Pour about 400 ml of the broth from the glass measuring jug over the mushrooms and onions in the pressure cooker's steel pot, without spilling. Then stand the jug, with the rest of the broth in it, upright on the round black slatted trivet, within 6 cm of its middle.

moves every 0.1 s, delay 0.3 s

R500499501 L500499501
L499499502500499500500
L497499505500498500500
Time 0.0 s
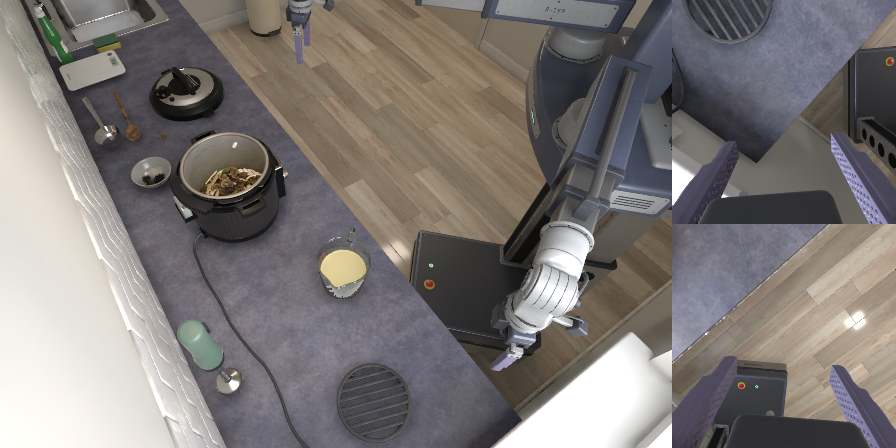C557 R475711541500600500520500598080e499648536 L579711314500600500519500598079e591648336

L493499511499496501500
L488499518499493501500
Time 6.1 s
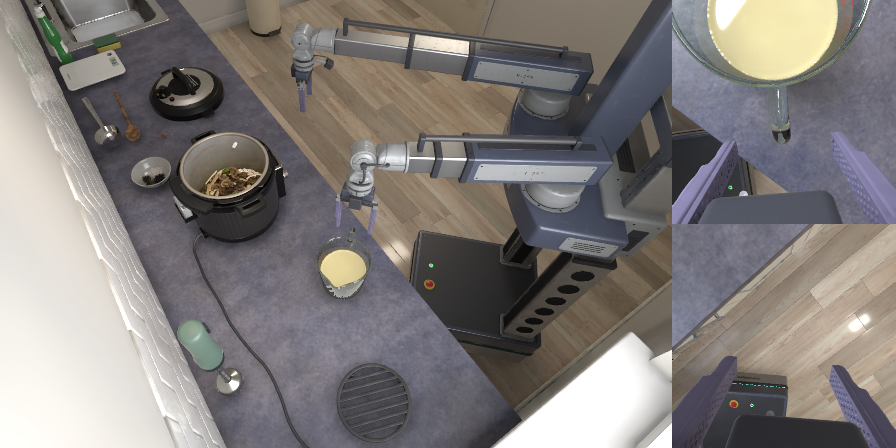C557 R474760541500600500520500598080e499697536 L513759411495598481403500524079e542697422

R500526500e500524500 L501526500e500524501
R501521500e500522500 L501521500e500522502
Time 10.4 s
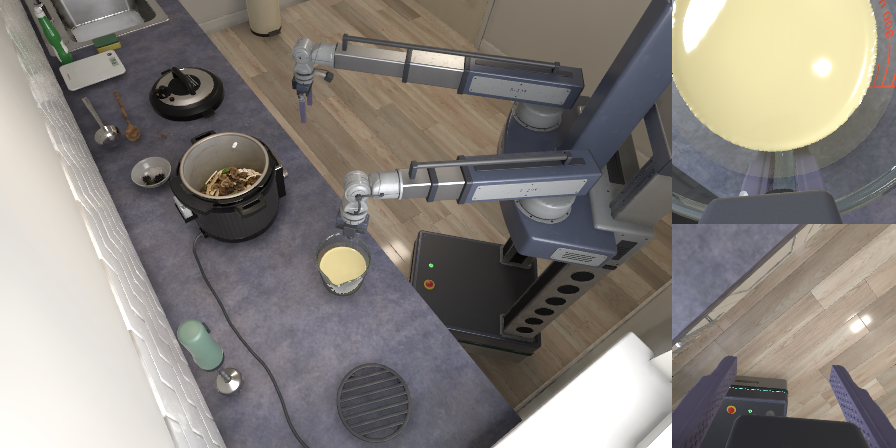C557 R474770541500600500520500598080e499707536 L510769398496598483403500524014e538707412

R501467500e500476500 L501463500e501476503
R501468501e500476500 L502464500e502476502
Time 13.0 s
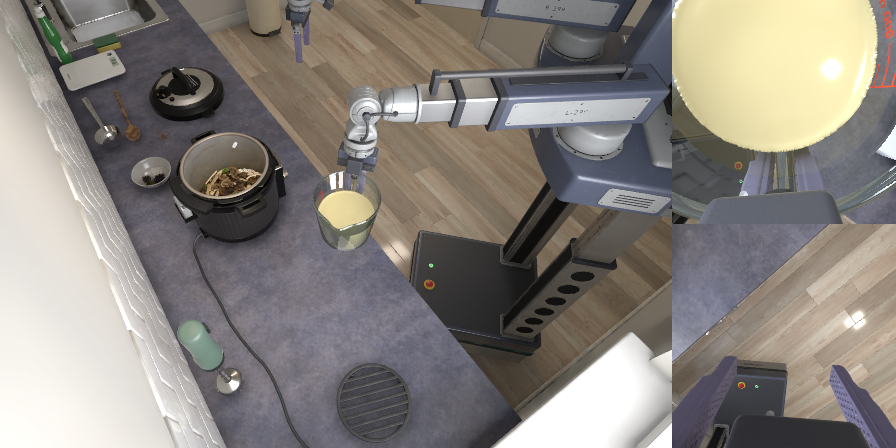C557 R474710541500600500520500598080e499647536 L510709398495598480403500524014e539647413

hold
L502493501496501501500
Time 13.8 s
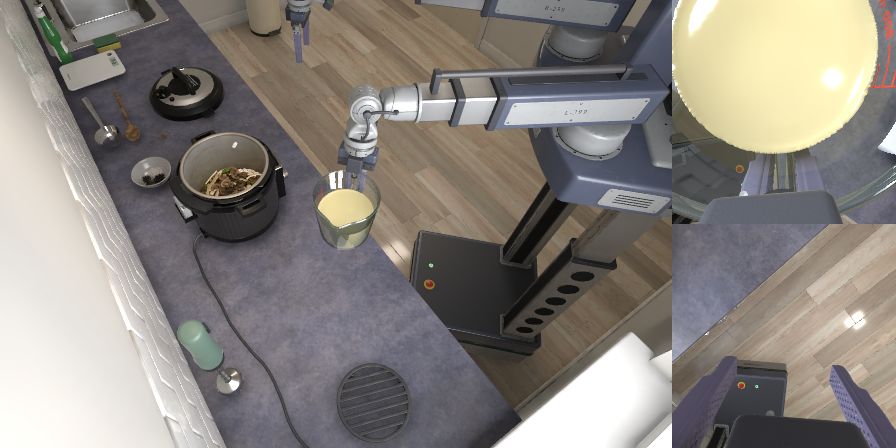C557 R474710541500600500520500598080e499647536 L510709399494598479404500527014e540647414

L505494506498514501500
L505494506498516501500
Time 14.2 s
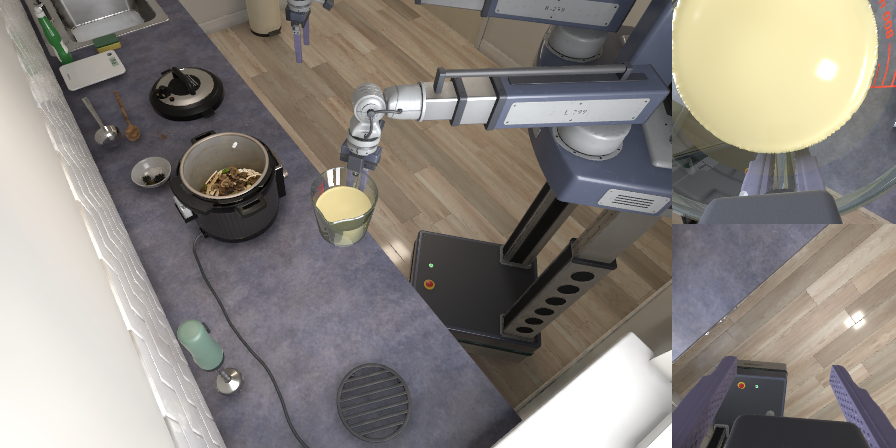C557 R474710541500600500520500598080e499647536 L511709401492598480408501539014e542647415

L503494502498518501500
L501494501498518501500
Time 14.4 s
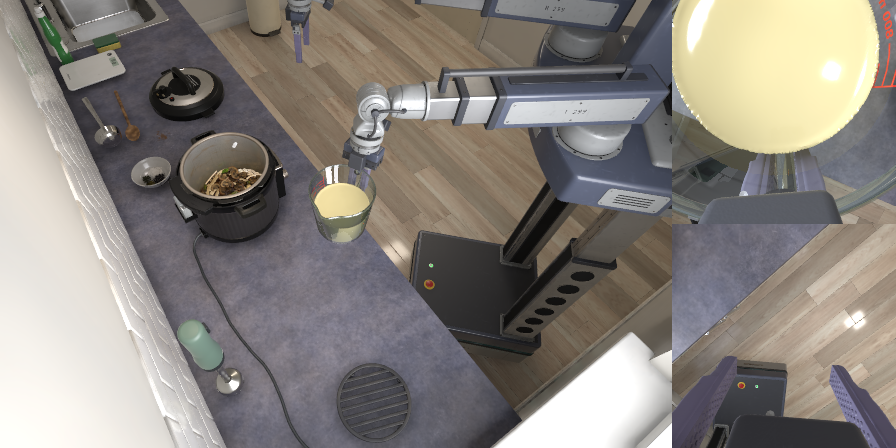C557 R474710541500600500520500598080e499647536 L512709402490598481413501549014e544647415

L501494500498518501500
L499494499498517502500
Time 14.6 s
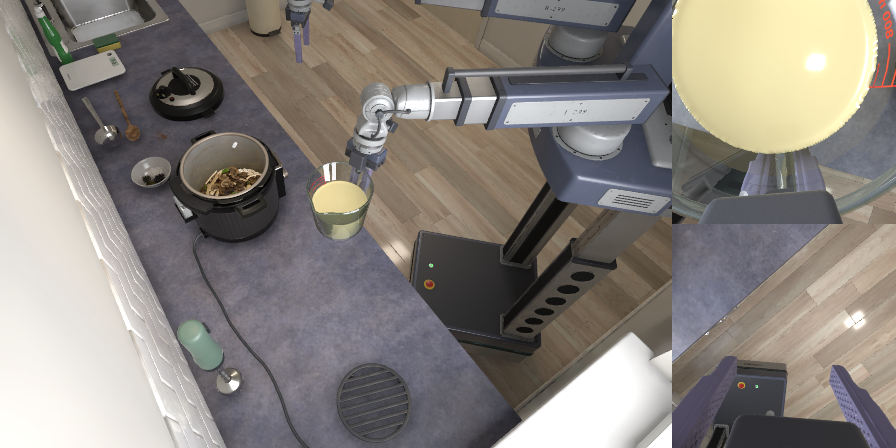C557 R474710541500600500520500598080e499647536 L513709403488598483420500560014e546647415

L499494498498517502500
L497494497499518502500
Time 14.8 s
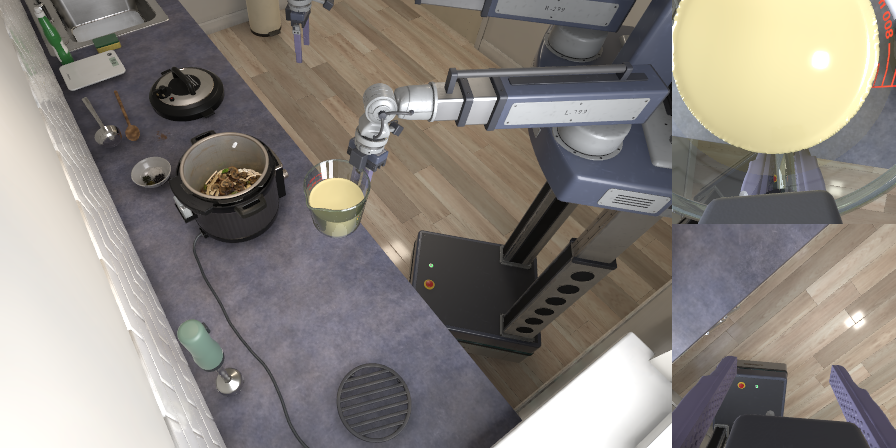C557 R474710541500600500520500598080e499647536 L513709403486598485429501570014e547647414

L496494497499518501500
L494494495499518501500
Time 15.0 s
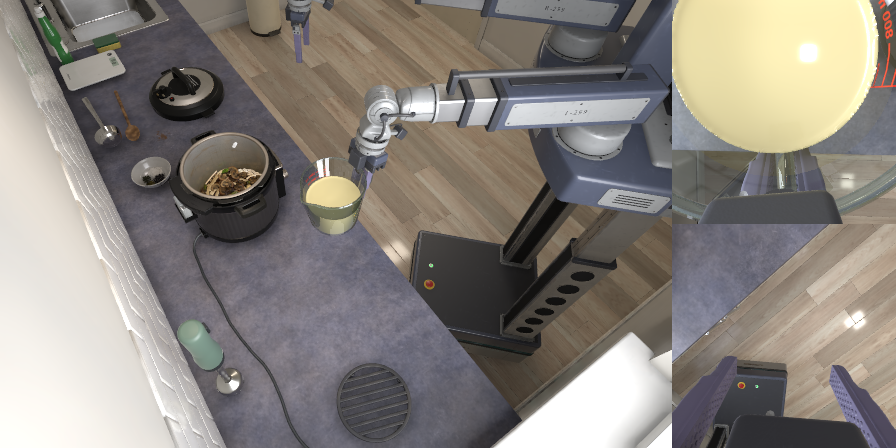C557 R474710541500600500520500598080e499647536 L512709403484598487438501579014e547647413

L494494495499518501500
L493494494499518501500
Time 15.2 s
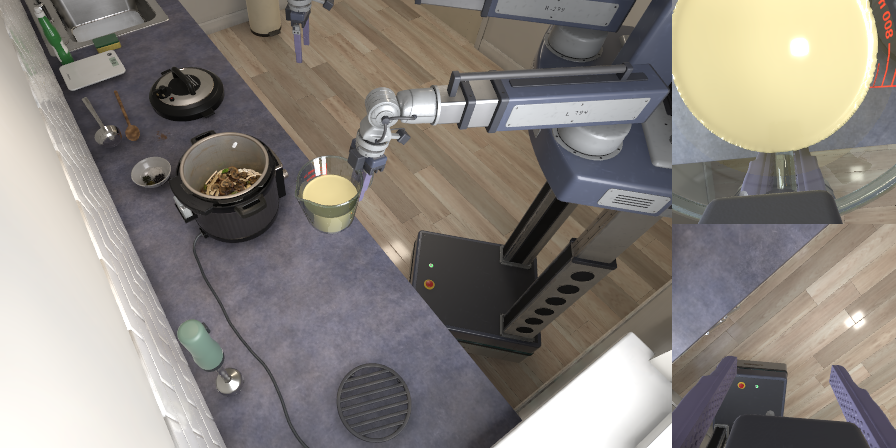C557 R474710541500600500520500598080e499647536 L512709402483598489449501586014e548647412

L491494494499518501500
L489494493499518501500
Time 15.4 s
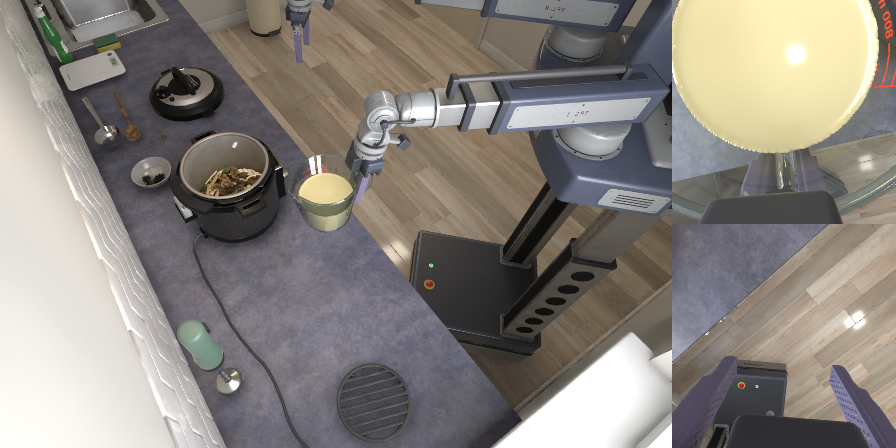C557 R474710541500600500520500598080e499647536 L510709401483598492460501592014e546647410

L488494493500518501500
L487494493500518501500
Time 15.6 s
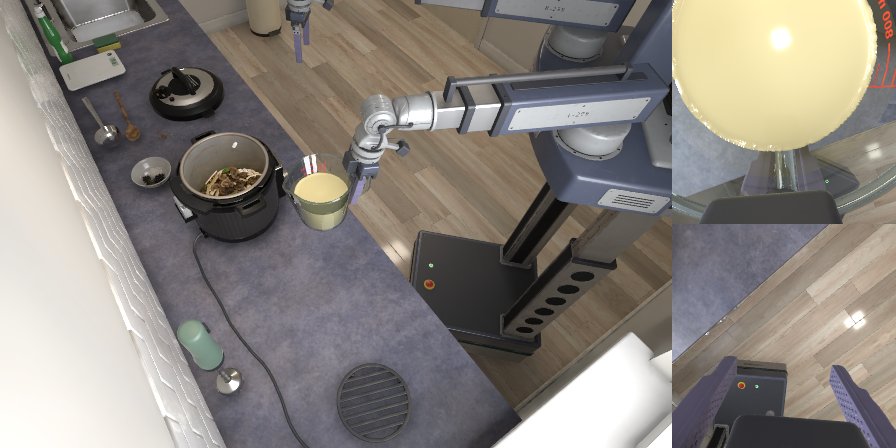C557 R474710541500600500520500598080e499647536 L509709400483598494473501596014e545647408

L485494492500517501500
L483494492499518500500
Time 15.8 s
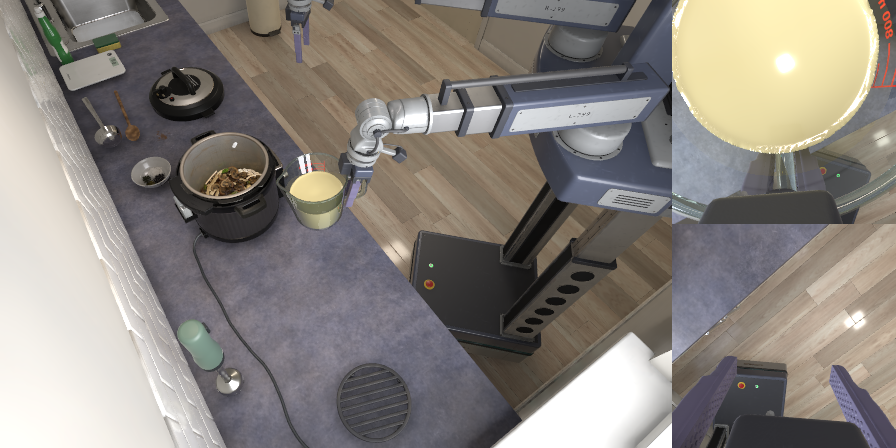C557 R474710541500600500520500598080e499647536 L506709399483599496485501599014e542647405

L482494492499518500500
L481494493499518500500
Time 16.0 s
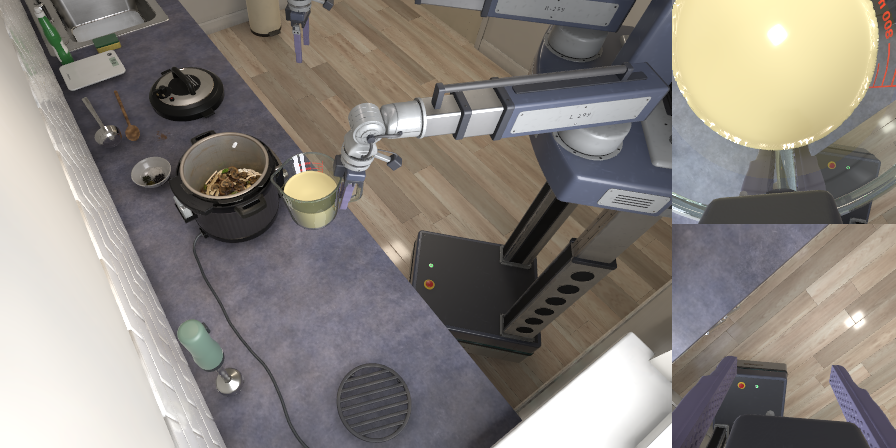C557 R474710541500600500520500598080e499647536 L504710397484599499498501600014e539647402

L479494492500518500500
L477494492500518499500
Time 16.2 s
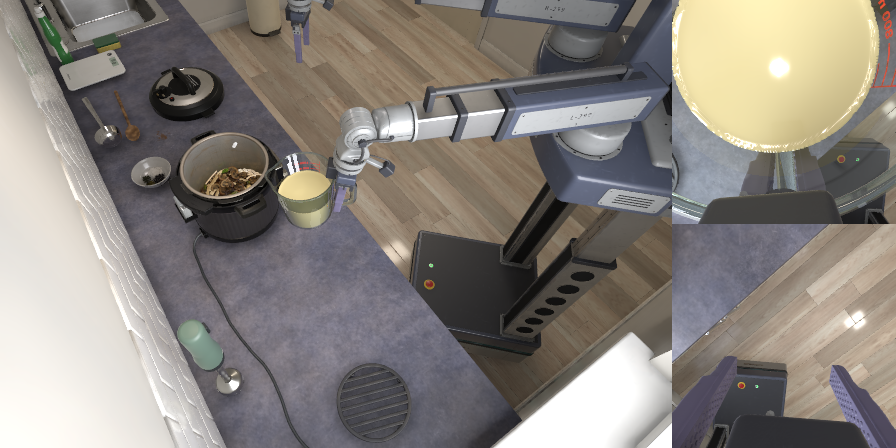C557 R474710541500600500520500598080e499647536 L500710395486599501511501599014e534647400

L476494493499518499500
L474494494499518499500
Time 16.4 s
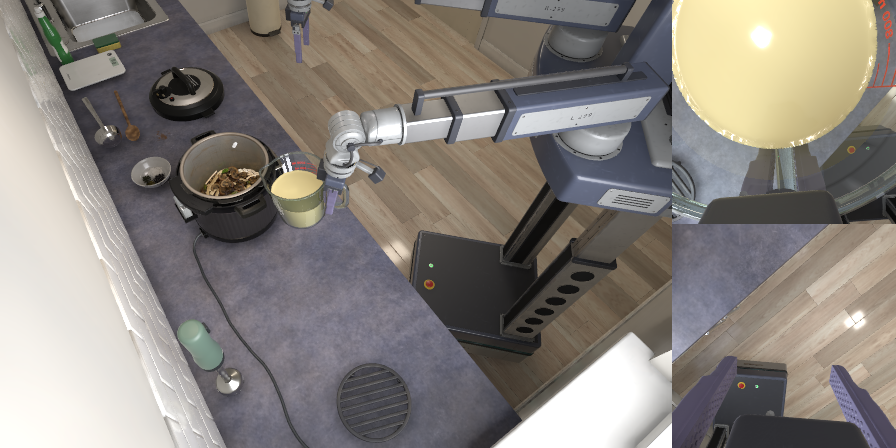C557 R474710541500600500520500598080e499647536 L496710394488599501524501597014e529647398

L473493494499518499500
L470493494499518499500
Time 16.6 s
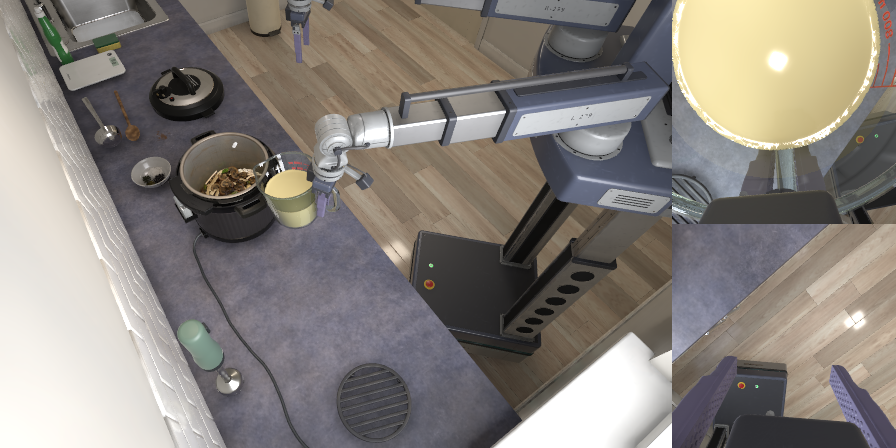C557 R474710541500600500520500598080e499647536 L491710392491600503536501593014e522647396

L470493495498518499500
L468493496498518499500
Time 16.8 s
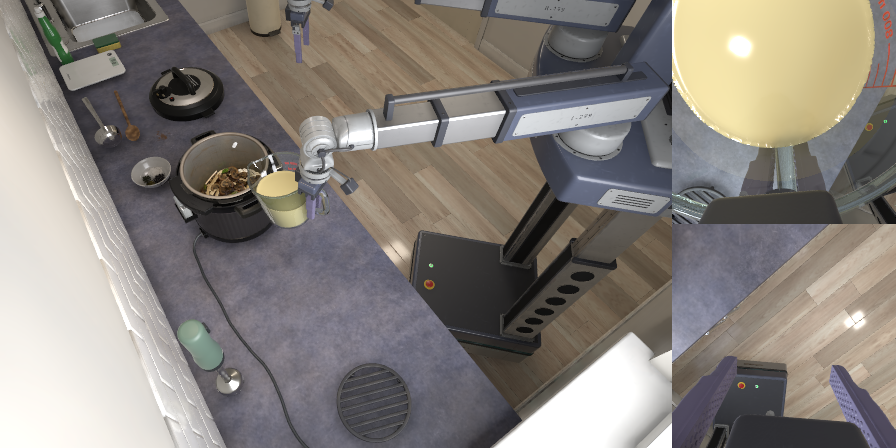C557 R474710541500600500520500598080e499647536 L486710390494600502548501588014e515647395

L467492496498518499500
L466492497498517499500
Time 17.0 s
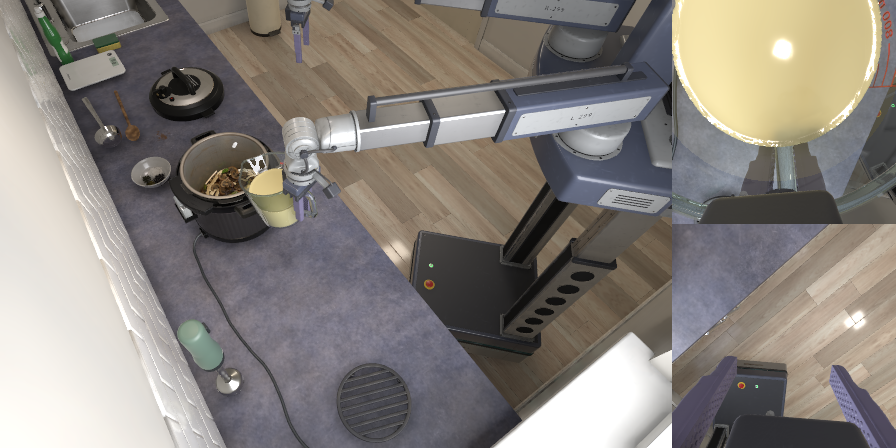C557 R474710541500600500520500598080e499647536 L480710389497600501559501581014e507647394

L467492499498517499500
L470491501498515499500
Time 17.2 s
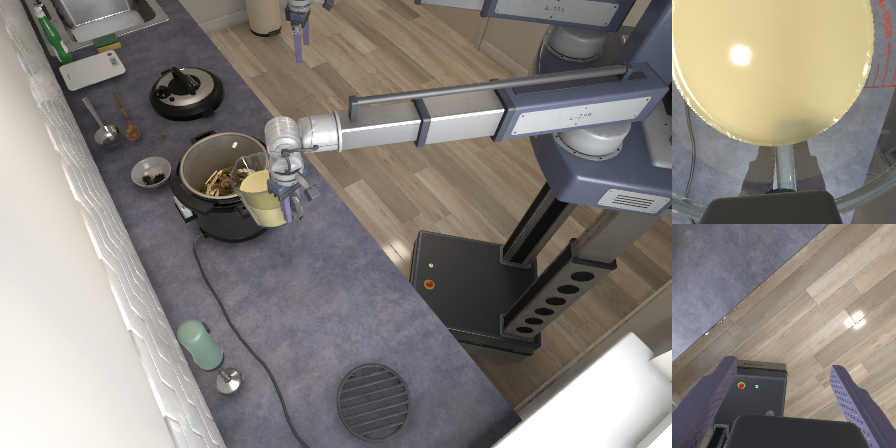C557 R474710541500600500520500598080e499647536 L473710388500600498569501573014e499647394

L473491501499513499500
L478491502500511500500
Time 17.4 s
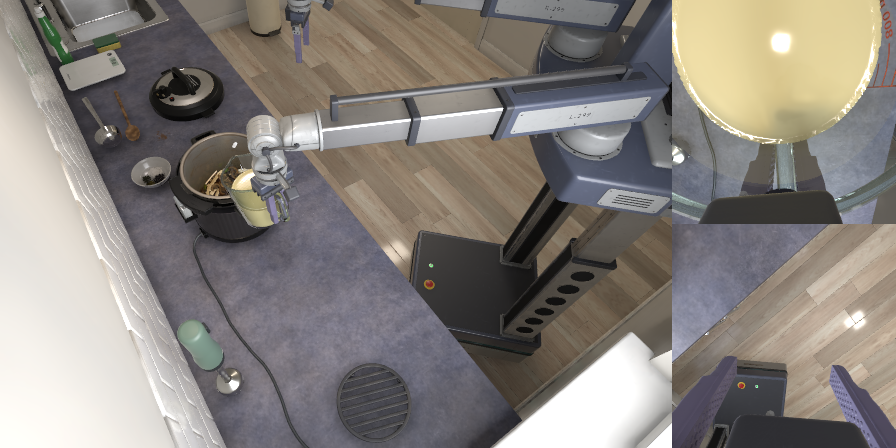C557 R474710541500600500520500598080e499647536 L466710387503600495577501564014e490647395

L482491502501509501500
L488492502501506501500
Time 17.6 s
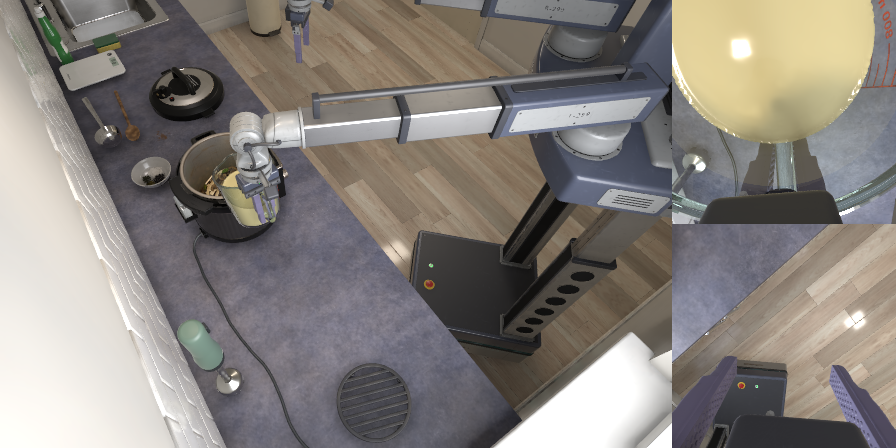C557 R474710541500600500520500598080e499647536 L460710386505599491584501554014e483647396

L493492502502504501500
L497492502
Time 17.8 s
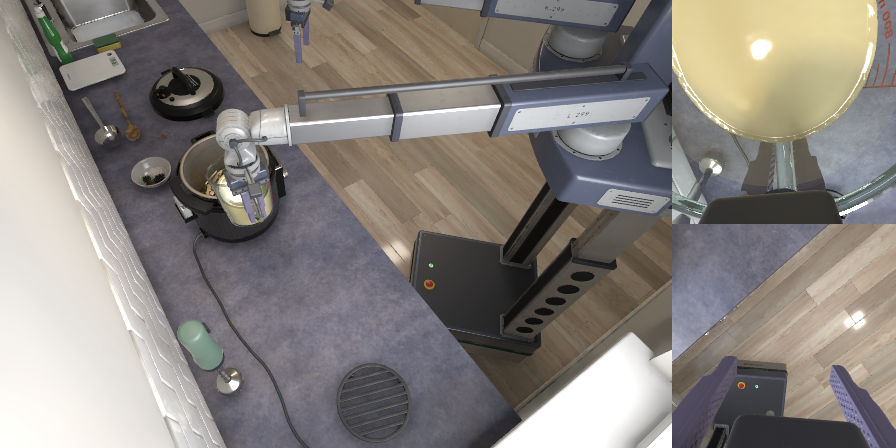C557 R474710541500600500520500598080e499647536 L455710386506599488588501548014e477647398

hold
hold
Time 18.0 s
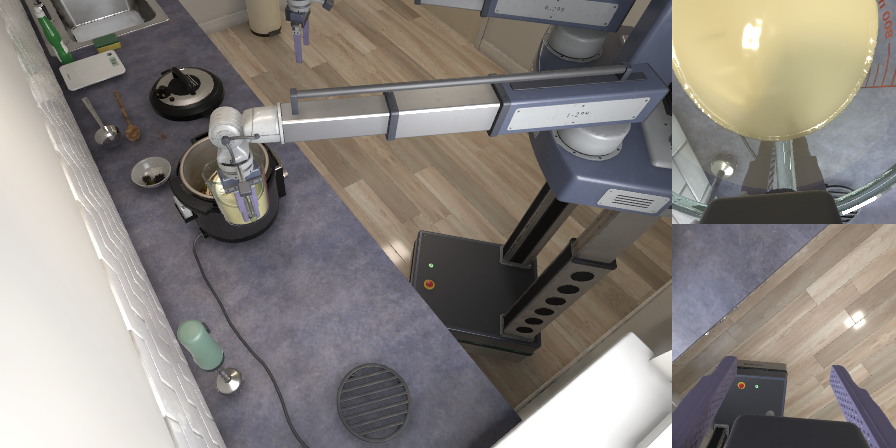C557 R474710541500600500520500598080e499647536 L452710386506599486590501543014e474647399

L501492501502500501500
L501491500501500500500
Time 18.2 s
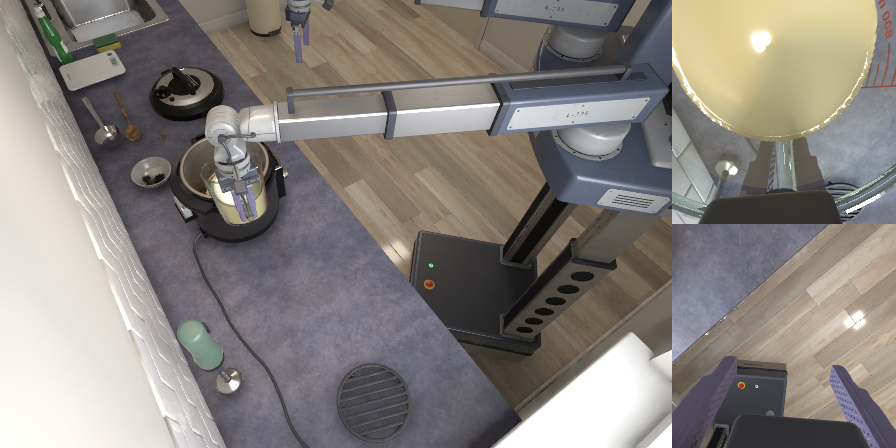C557 R474710541500600500520500598080e499647536 L451710386506599485591501542014e473647399

L501490500499500499500
L502489500497500498500
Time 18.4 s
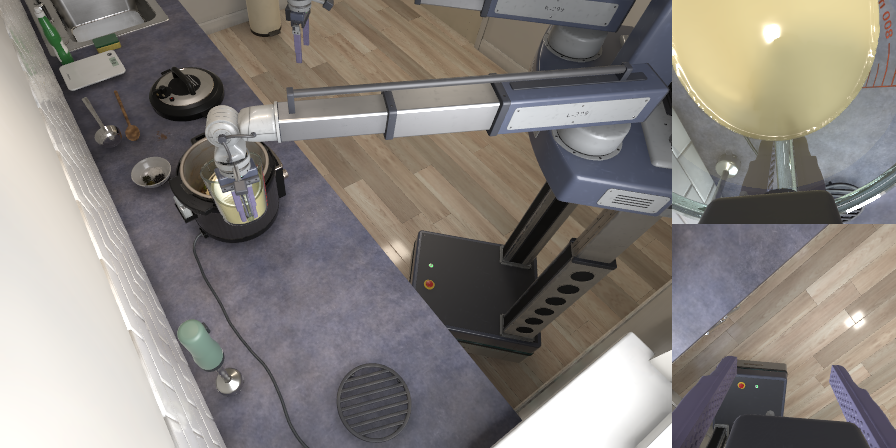C557 R474710541500600500520500598080e499647536 L451710386506599485591501542014e473647399

L503488500495500498500
L503486500494500497500
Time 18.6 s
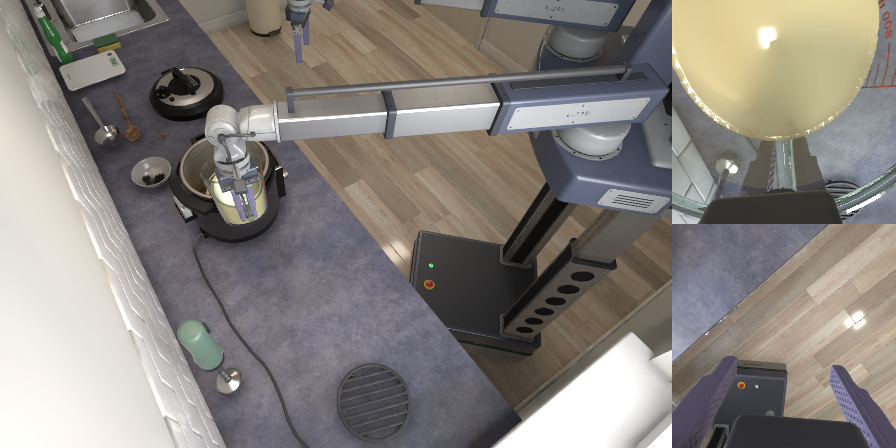C557 R474710541500600500520500598080e499647536 L451710386507598484591501542014e472647400

L502485501494500497500
L501485502494500497500
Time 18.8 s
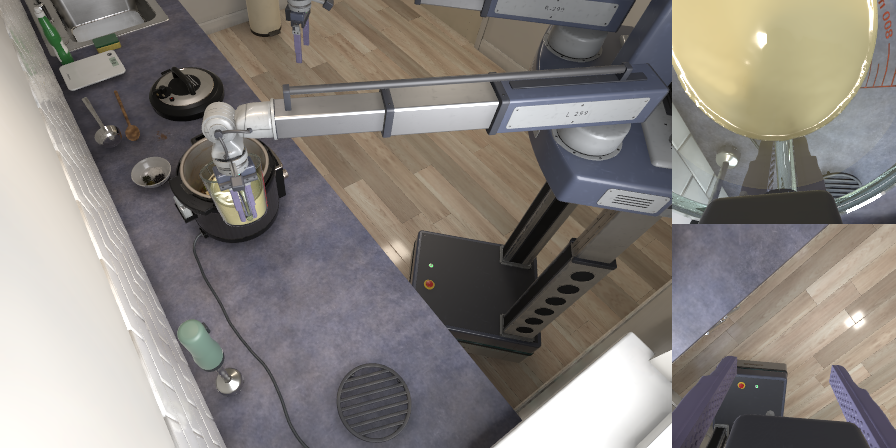C557 R474710541500600500520500598080e499647536 L451709386510597479591500542014e471647402

L501484502494500498500
L501484502494500498500
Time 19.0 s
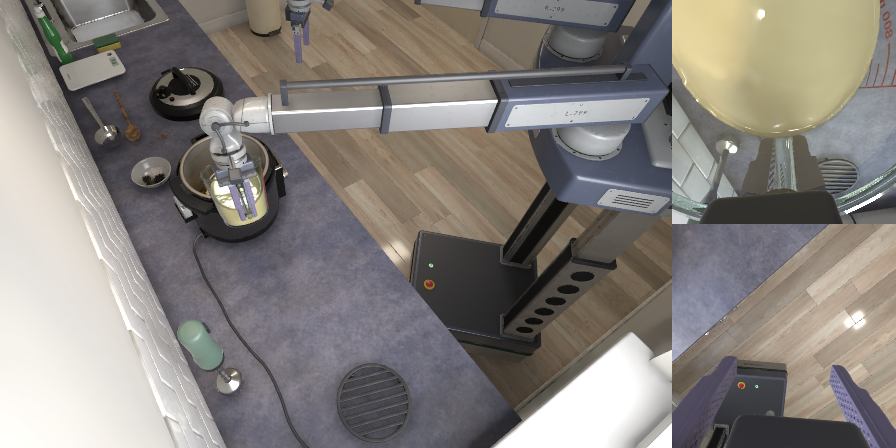C557 R474710541500600500520500598080e499647536 L451707385513595472591500542014e469647406

L501485503496500498500
L501486503497500499500
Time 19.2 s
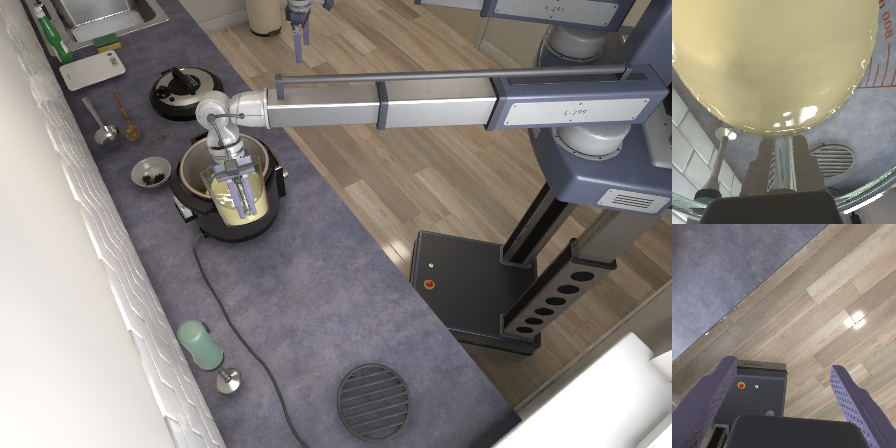C557 R474710541500600500520500598080e499647536 L451706385517592464591500542014e467647409

L501487503498500499500
L501488504499500500500
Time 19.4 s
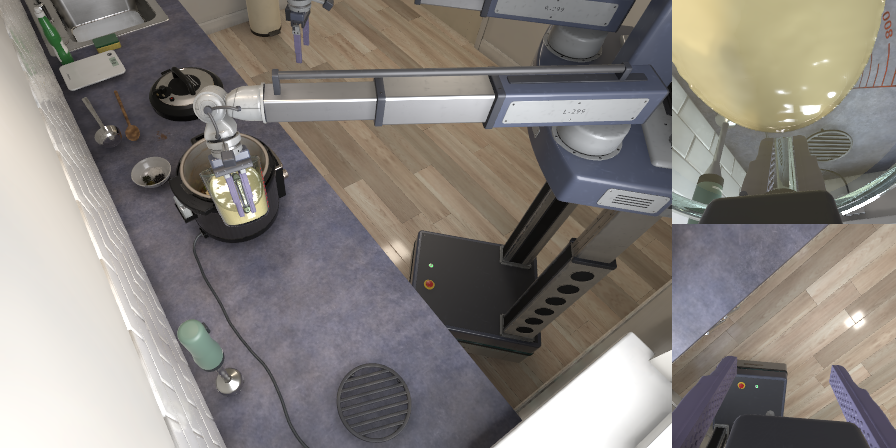C557 R474710541500600500520500598080e499647536 L451703385519588457591500542014e465647413

L502490503501500500500
L501490504501500500500
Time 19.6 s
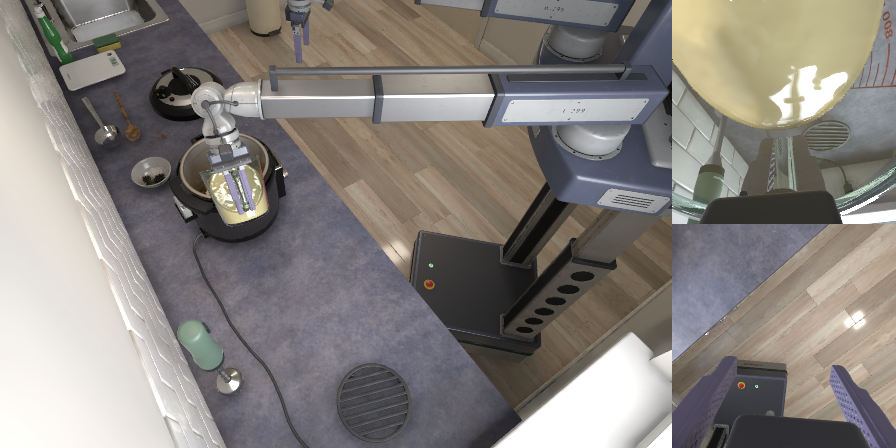C557 R474710541500600500520500598080e499647536 L451702385521586453591500542014e463647416

L501492502502500501500
L501490503501500500500
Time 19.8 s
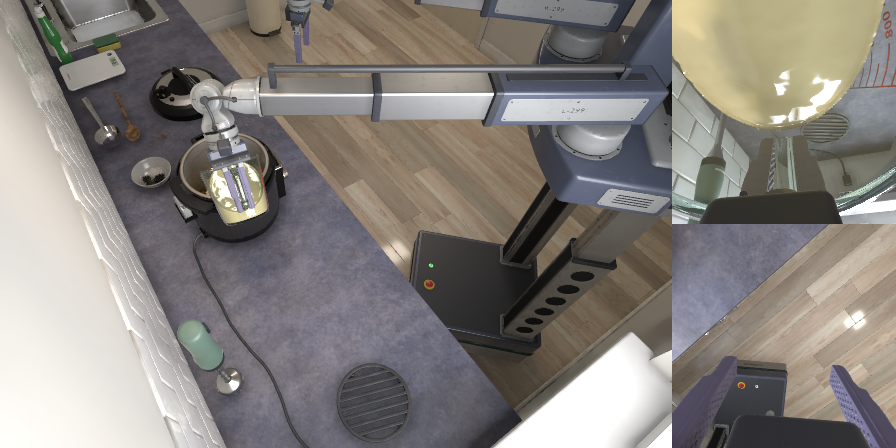C557 R474710541500600500520500598080e499647536 L451700386523584450591500542014e463647418

L501489503500500500500
L500490504500500500500
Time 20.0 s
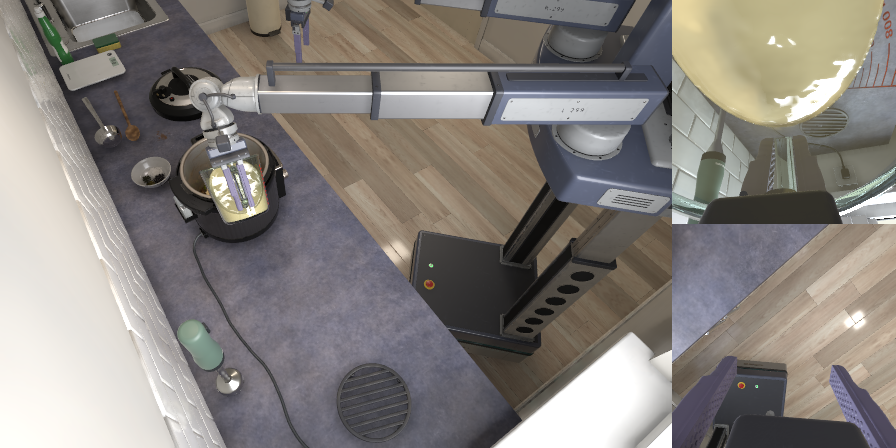C557 R474710541500600500520500598080e499647536 L451700386523582448591500542014e462647419

L501492503
L501491503501500501500
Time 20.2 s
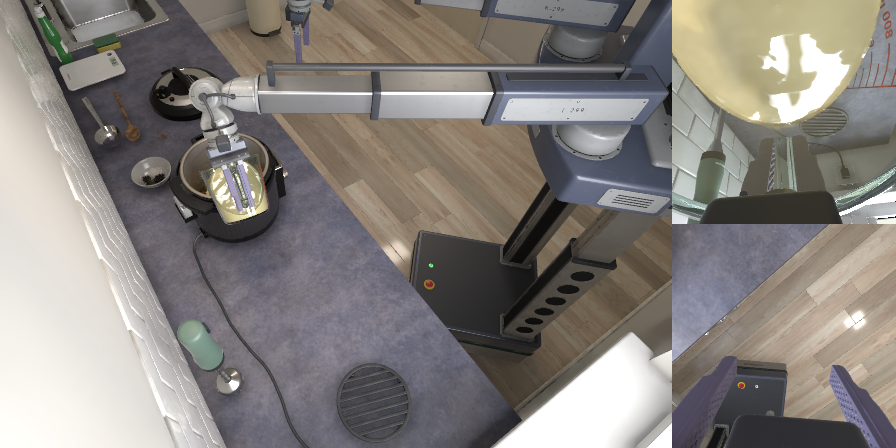C557 R474710541500600500520500598080e499647536 L451699386524581447591500542014e462647419

L501489503500500500500
L500490504500500501500
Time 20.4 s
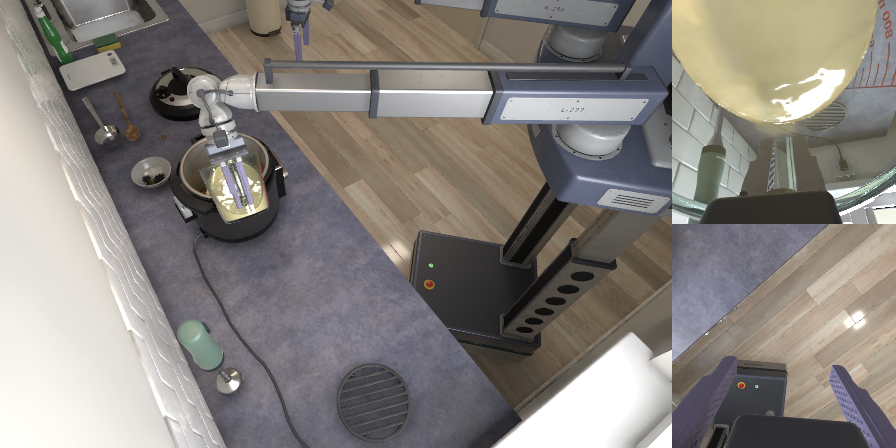C557 R474710541500600500520500598080e499647536 L451698386525580446591500542014e461647421

L501491503501500501500
L501490503500500500500
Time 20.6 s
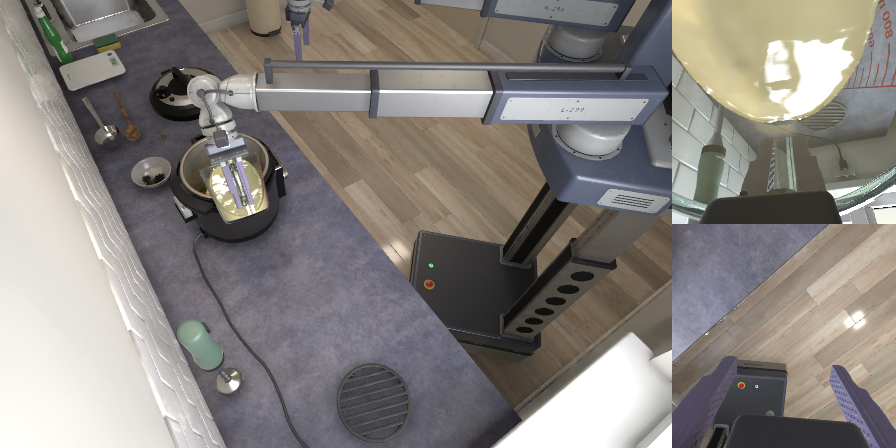C557 R474710541500600500520500598080e499647536 L451698386526579445591500542014e461647421

L501491504501500501500
L501492503502500501500
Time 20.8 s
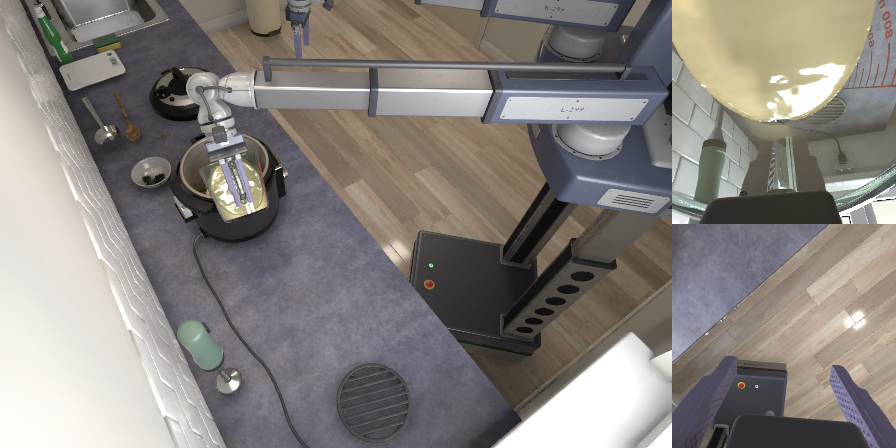C557 R474710541500600500520500598080e499647536 L450697387526578443591500542014e460647422

L501491503501500500500
L501489504500500500500
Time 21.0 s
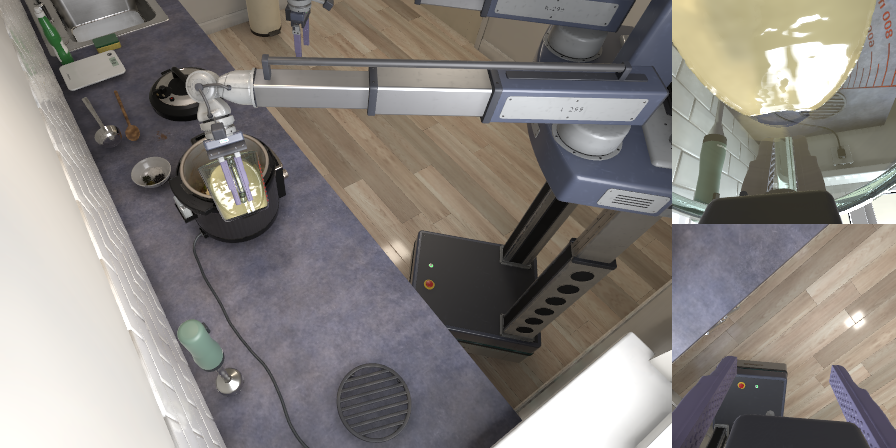C557 R474710541500600500520500598080e499647536 L450696387527576441591500541014e459647424

L500490504500500500500
L501491503501500501500
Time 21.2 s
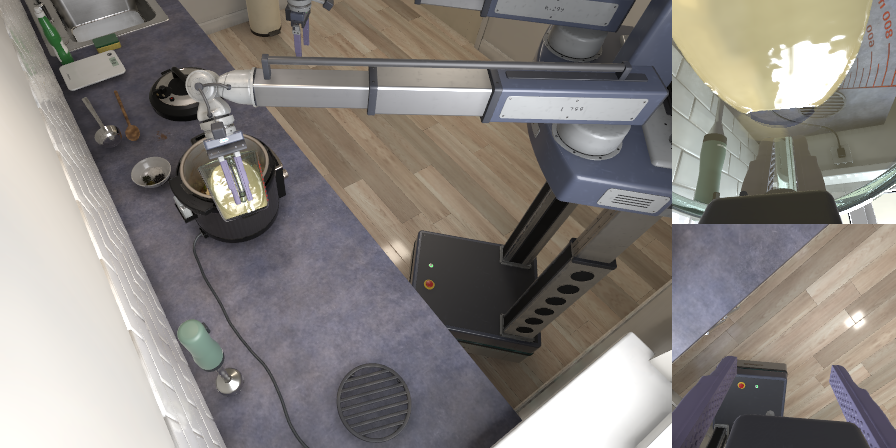C557 R474710541500600500520500598080e499647536 L450696387527576441591500541014e459647424

L501490503500500501500
L500490504500500501500
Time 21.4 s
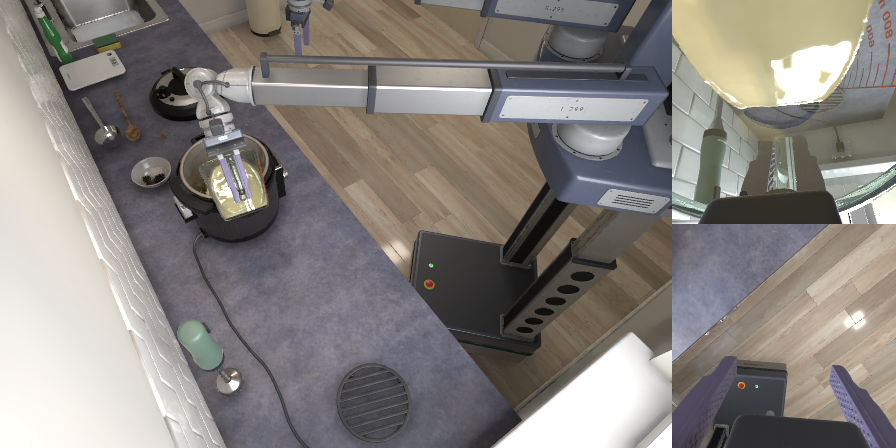C557 R474710541500600500520500598080e499647536 L450694387528574439591500541014e458647425

L501492504501500501500
L500492504501500501500
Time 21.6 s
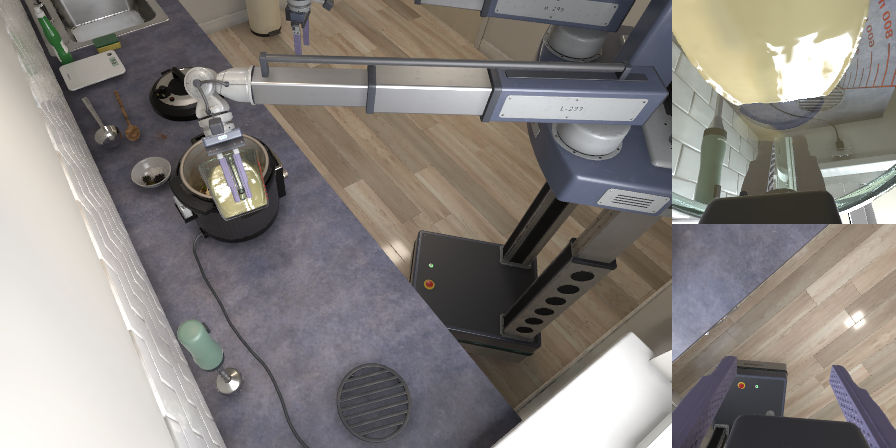C557 R474710541500600500520500598080e499647536 L450694387529573438591500541014e458647426

L501492503501500500500
L501490504
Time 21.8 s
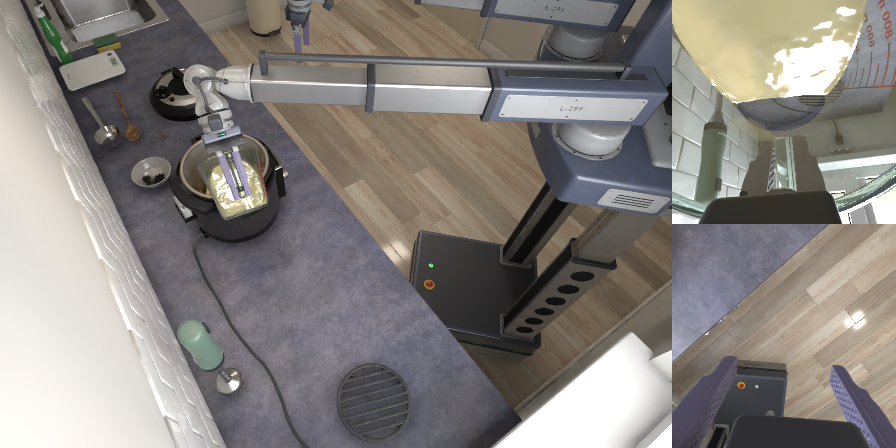C557 R474710541500600500520500598080e499647536 L450692388529571436591500541014e458647427

L501491504501500500500
L501493503
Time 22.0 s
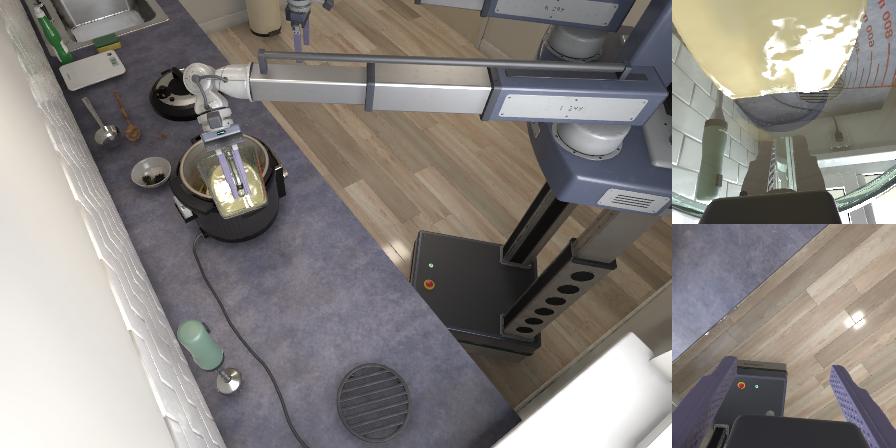C557 R474710541500600500520500598080e499647536 L450692388529570435591500541014e457647428

L501492503501500501500
hold
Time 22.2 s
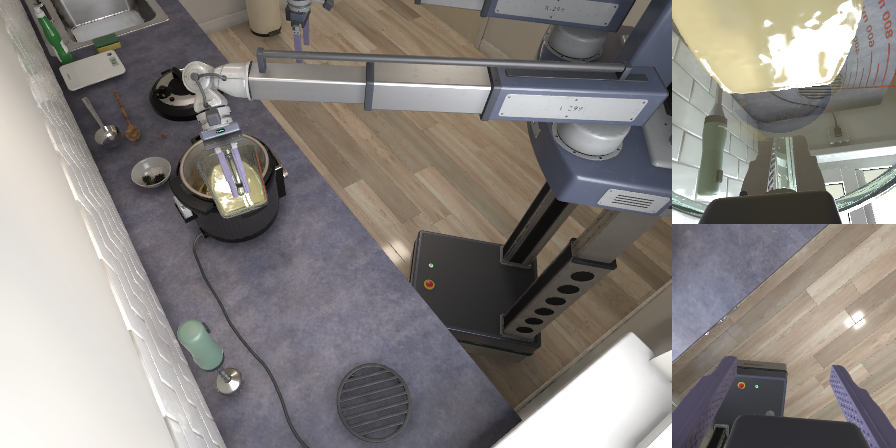C557 R474710541500600500520500598080e499647536 L450691389530568434591500541014e456647429

hold
L502496501
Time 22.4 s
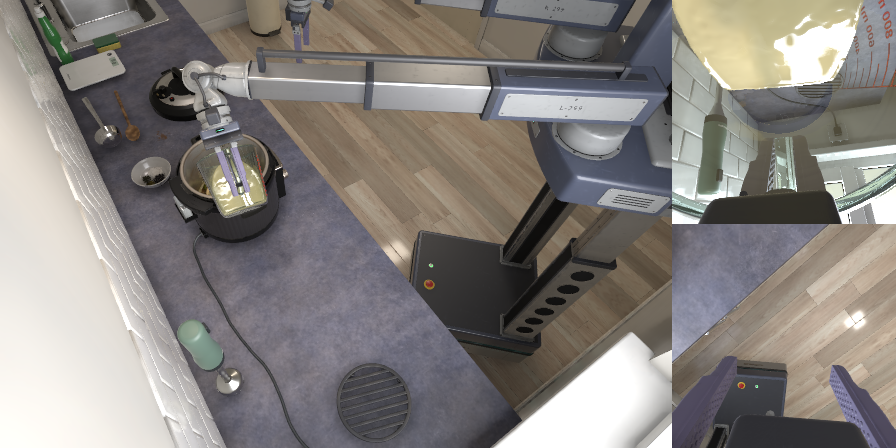C557 R474710541500600500520500598080e499647536 L450690389531568433591500541014e456647430

L502499500505500503500
L503503499507500504500
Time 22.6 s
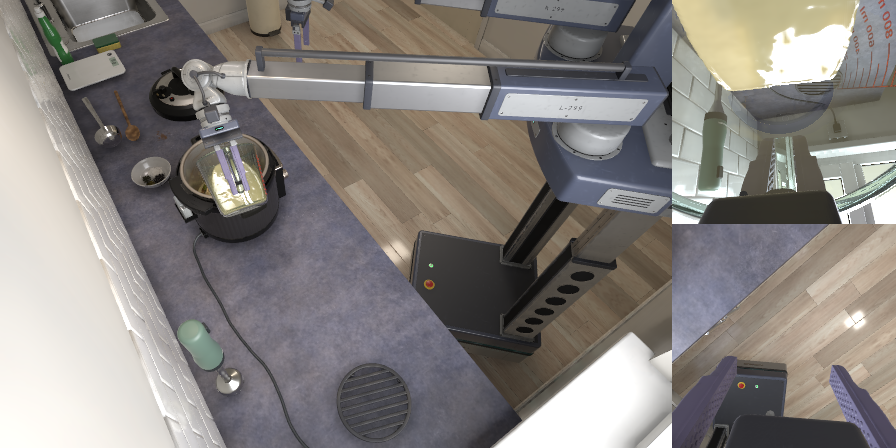C557 R474710541500600500520500598080e499647536 L449690389531567433591500541014e456647430

L504509497511500506500
L505513495514500507500
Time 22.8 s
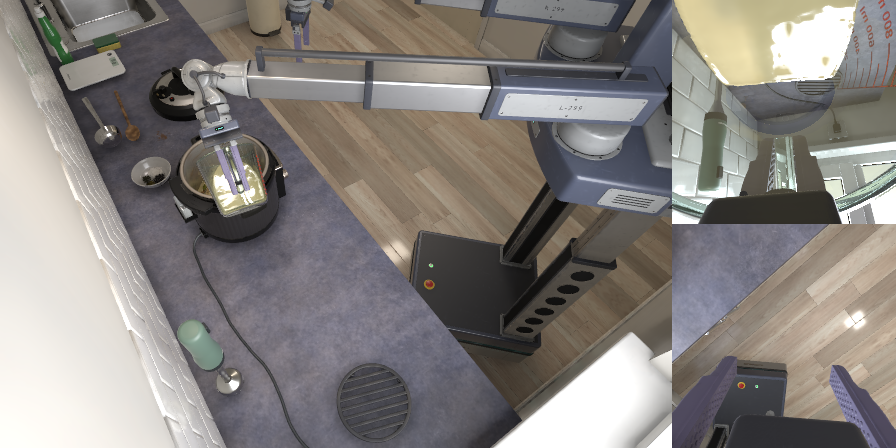C557 R474710541500600500520500598080e499647536 L449690389531567433591500541014e456647430

L504514495515500507500
L504515495517500507500
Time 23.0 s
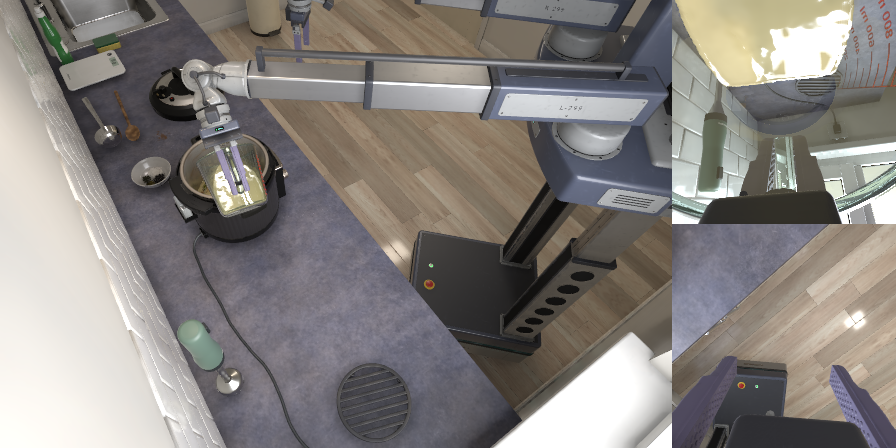C557 R474710541500600500520500598080e499647536 L449691389530568434591500541014e456647429

L503515496517500508500
L503514498518500508500
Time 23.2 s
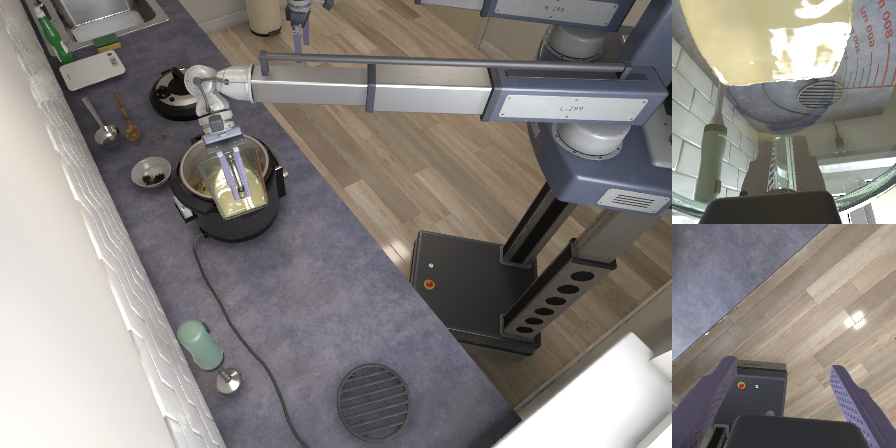C557 R474710541500600500520500598080e499647536 L450694388528574438591500541014e459647426

L503512499517500508500
L502510500517500508500
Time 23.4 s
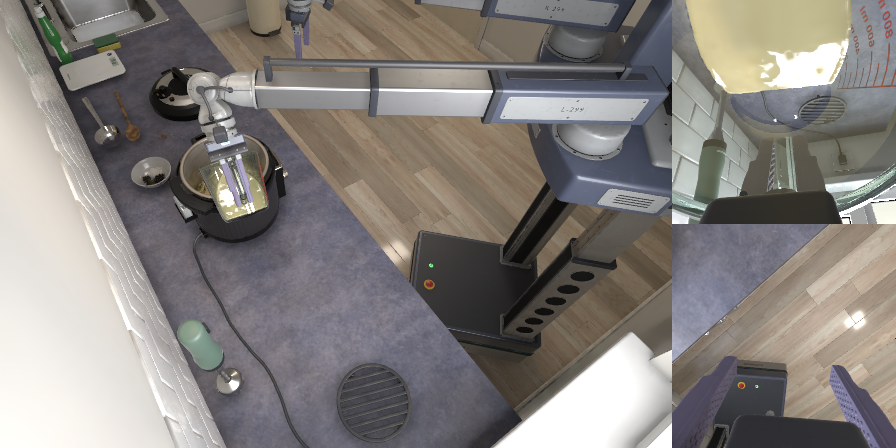C557 R474710541500600500520500598080e499647536 L451698386525580445591500542014e461647421

L501508501517500508500
L501506502517500508500
